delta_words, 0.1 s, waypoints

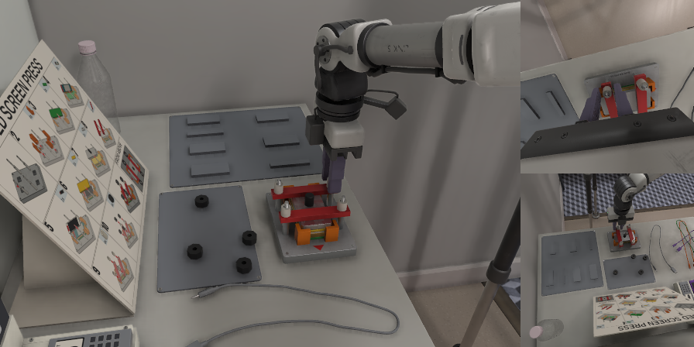R 116 451 635, 0 100 0, 15 0 -99, 25. Base. Camera 1268, 0 57 82, 100 0 0

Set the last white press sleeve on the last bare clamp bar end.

R right 0 tipaway 0 close 2 B500500500
